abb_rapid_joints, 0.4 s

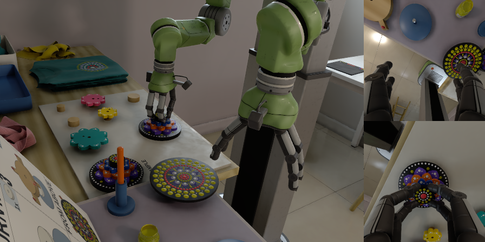R joints -30 -22 19 99 140 118 132, 317 -61 841, 1 1 -100, 79 61 1, 12, tips 20 -14 144, 18 14 144, -18 14 144, -18 -16 145. L joints 37 -34 81 57 131 133 -145, 366 413 986, 1 0 -100, 51 -86 0, 126, tips 18 74 147, 18 -74 147, -18 -74 147, -18 74 147. Torso joints 832. Base. Camera 764 781 1338, -47 -75 -47, -87 49 8
T_ROB_R: MoveAbsJ [-29.6,-21.9,19.3,99.3,140.1,118.4,132.1], vmax, fine, tool0;
T_ROB_R: g_MoveTo 12.5;
T_ROB_R: Set_thumb [20.4,-14.4,143.5];
T_ROB_R: Set_index [18.4,14.1,144.3];
T_ROB_R: Set_middle [-18.4,13.7,144.5];
T_ROB_R: Set_ring [-18.4,-15.9,144.8];
T_ROB_L: MoveAbsJ [36.8,-33.8,81.5,57.4,131.3,132.6,-145.2], vmax, fine, tool0;
T_ROB_L: g_MoveTo 126.1;
T_ROB_L: Set_thumb [18.4,74.0,146.6];
T_ROB_L: Set_index [18.4,-74.1,146.5];
T_ROB_L: Set_middle [-18.4,-74.1,146.5];
T_ROB_L: Set_ring [-18.4,74.1,146.5];
Set_torso [831.8];
Set_base [0.0,0.0,0.0];

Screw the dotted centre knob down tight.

T_ROB_R: MoveAbsJ [-29.8,-22.0,19.8,98.8,140.0,119.1,126.6], vmax, fine, tool0;
T_ROB_R: g_MoveTo 14.7;
T_ROB_R: Set_thumb [20.2,-16.4,143.6];
T_ROB_R: Set_index [18.4,15.4,144.7];
T_ROB_R: Set_middle [-18.4,14.5,144.5];
T_ROB_R: Set_ring [-18.4,-16.1,145.2];
T_ROB_L: MoveAbsJ [36.9,-33.8,81.7,57.3,131.2,132.8,-145.3], vmax, fine, tool0;
Set_torso [831.0];
